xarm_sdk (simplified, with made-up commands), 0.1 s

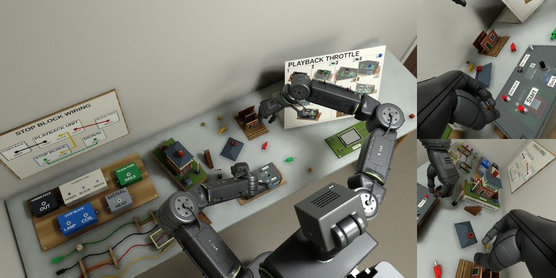R 499 -268 1040, -1 -1 -100, 50 86 -2, 8, tips 13 25 104, 13 54 105, 5 36 63, -8 34 56, -17 33 50. L 416 -89 928, 0 0 -100, -83 55 0, 5, tips 17 -29 104, 20 -46 104, 5 -49 104, -8 -36 47, -18 -35 43. Base. Camera 67 393 2256, 37 -32 -87, -64 -77 2
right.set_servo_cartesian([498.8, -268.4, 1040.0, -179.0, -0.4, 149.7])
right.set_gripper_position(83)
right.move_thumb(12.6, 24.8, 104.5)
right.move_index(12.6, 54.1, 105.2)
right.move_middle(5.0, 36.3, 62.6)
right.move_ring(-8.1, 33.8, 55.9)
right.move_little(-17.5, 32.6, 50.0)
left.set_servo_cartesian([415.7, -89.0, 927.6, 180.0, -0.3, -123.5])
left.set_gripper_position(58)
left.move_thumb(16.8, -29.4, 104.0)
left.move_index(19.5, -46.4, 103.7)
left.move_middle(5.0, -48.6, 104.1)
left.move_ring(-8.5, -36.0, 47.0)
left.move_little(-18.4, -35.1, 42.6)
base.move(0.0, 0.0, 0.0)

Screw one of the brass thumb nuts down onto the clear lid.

right.set_servo_cartesian([499.5, -268.2, 1039.5, -178.9, -0.4, 149.7])
right.move_thumb(12.7, 24.8, 104.5)
right.move_index(12.3, 54.0, 105.3)
right.move_middle(4.9, 36.2, 62.4)
right.move_ring(-8.2, 33.8, 55.3)
right.move_little(-17.9, 32.5, 49.4)
left.set_servo_cartesian([418.3, -88.2, 926.9, 179.9, -0.3, -140.0])
left.set_gripper_position(0)
left.move_thumb(6.8, -45.4, 97.0)
left.move_index(18.4, -42.4, 102.1)
left.move_middle(5.3, -44.8, 102.1)
left.move_ring(-8.6, -36.1, 46.9)
left.move_little(-17.9, -35.1, 43.4)
